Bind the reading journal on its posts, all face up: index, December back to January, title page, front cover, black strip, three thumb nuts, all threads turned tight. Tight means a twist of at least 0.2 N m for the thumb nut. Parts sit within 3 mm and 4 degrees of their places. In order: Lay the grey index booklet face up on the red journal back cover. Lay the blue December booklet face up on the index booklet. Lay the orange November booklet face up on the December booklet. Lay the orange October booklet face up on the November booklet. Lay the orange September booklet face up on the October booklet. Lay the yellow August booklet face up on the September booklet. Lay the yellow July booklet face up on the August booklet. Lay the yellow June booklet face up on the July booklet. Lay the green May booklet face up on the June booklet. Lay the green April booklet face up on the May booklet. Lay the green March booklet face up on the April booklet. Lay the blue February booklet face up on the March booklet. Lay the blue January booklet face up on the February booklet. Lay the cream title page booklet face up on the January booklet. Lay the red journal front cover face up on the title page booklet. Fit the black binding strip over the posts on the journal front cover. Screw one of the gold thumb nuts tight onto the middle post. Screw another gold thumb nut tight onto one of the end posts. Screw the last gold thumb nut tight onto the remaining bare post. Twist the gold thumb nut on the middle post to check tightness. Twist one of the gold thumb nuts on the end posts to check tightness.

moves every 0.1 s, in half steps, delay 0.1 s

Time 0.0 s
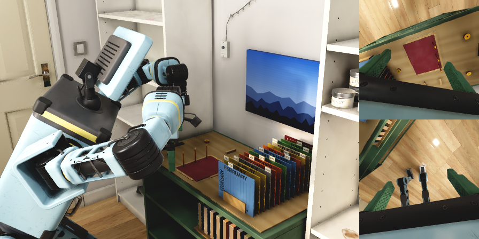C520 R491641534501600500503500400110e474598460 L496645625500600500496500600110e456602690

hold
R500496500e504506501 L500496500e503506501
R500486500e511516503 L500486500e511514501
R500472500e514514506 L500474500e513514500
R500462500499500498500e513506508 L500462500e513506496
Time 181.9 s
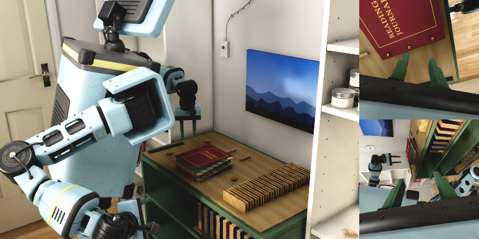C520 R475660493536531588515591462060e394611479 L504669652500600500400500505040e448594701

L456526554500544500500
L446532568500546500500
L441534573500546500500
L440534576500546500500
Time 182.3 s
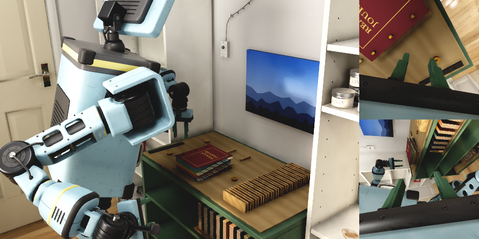C520 R475660493536531588515591462060e394611479 L493675666500600500408500538040e433595706

L440536576500546500500e423494514
L442534575500546500500
L443532573500546500500
L441536573500546500500
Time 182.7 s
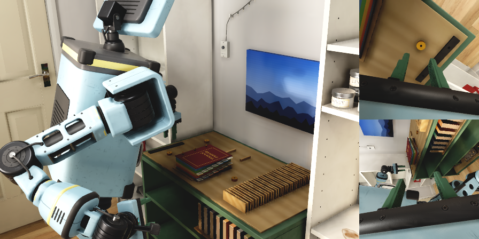C520 R475660493536531588515591462060e394611479 L480683682500600500426500567040e416594708

L448532567502546499500
L456524554503544501500
L477512528501526502500
L494504508500510500500
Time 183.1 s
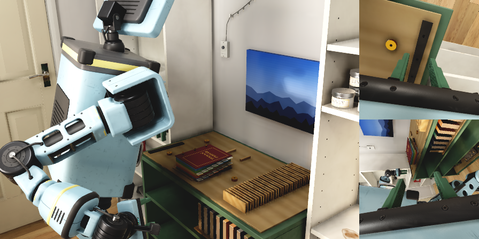C520 R475660493536531588515591462060e394611479 L471688693500600500448500586040e407594708

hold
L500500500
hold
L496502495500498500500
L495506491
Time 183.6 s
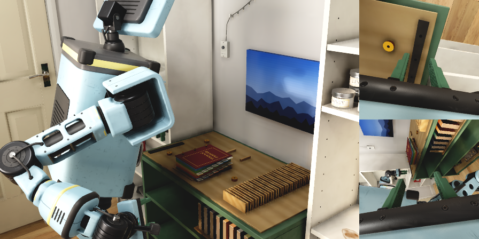C520 R475660493536531588515591462060e394611479 L471688692500600500449500586040e406594708

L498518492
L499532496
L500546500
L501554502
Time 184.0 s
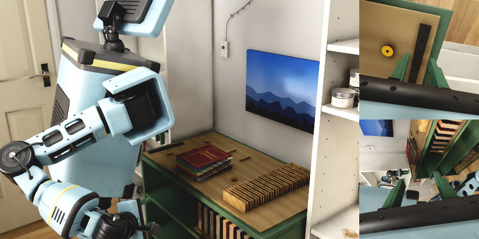C520 R475660493536531588515591462060e394611479 L470696692500600500448500586040e409597708

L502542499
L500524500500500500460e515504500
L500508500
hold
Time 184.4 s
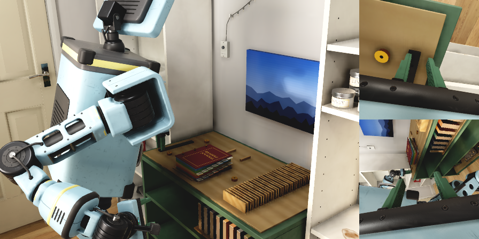C520 R475660493536531588515591462060e394611479 L471700691500600500448500586010e412598708

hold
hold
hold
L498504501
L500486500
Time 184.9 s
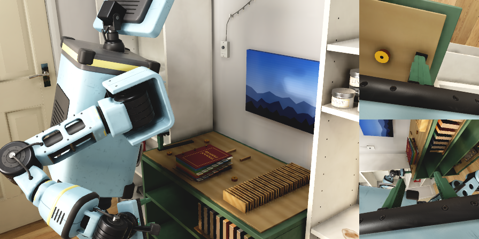C520 R475660493536531588515591462060e394611479 L470700691500600500448500586000e412598708

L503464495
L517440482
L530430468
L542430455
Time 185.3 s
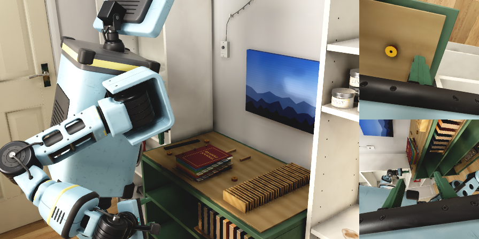C520 R475660493536531588515591462060e394611479 L474689688500600500448500586000e411595708

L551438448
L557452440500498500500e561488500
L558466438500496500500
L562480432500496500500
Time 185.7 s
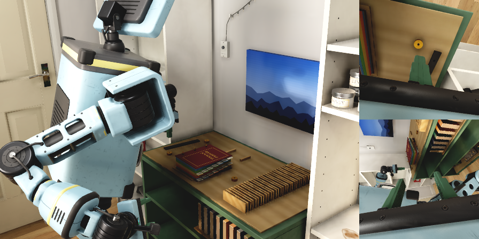C520 R475660493536531588515591462060e394611479 L486678676500600501447500585000e423593708

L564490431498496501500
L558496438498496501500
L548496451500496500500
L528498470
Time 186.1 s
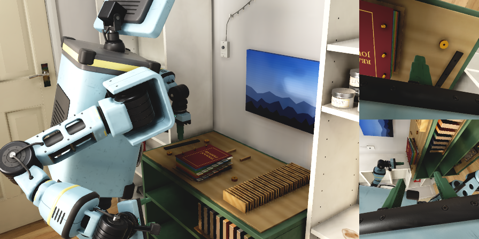C520 R475660493536531588515591462060e394611479 L499676662500600500444500583000e440595704

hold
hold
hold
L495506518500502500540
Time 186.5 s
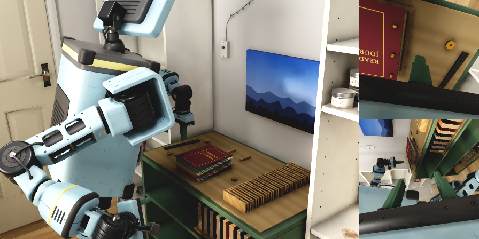C520 R475660493536531588515591462060e394611479 L499676661500600500444500583000e441595704

L491510538500504500500e476494510
L484516562500506500500e464494511
L480522578500506500500e454498513
L479524586500506500500e451500511
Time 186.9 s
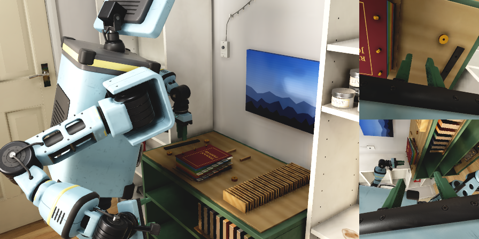C520 R475660493536531588515591462060e394611479 L496680674500600500447500585040e434594706

L478524584500506500500e457502509
L480522584500504500500e461502508
L478524584500504500500e466504506
L482520575500506500500
